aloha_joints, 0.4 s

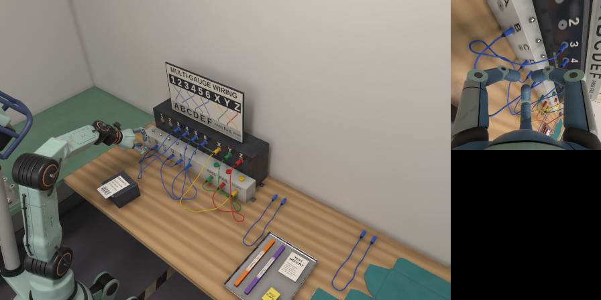R joints -25 -6 106 -55 34 116, 562 126 157, 74 -9 -66, 35 -80 49, 21, tips 0 -18 133, 16 9 133, -16 9 133. Torso joints 19. Base. Camera -168 -976 1186, 58 50 -65, 64 -77 -3
[-0.441, -0.103, 1.857, -0.963, 0.588, 2.024, 0.15, 0.000, -0.018, 0.133, 0.016, 0.009, 0.133, -0.016, 0.009, 0.133, 0.019, 0.000, 0.000, 0.000]

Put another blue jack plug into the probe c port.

[-0.126, -0.143, 1.839, -0.385, 0.471, 1.371, 0.15, 0.000, -0.018, 0.133, 0.016, 0.009, 0.133, -0.016, 0.009, 0.133, 0.019, 0.000, 0.000, 0.000]
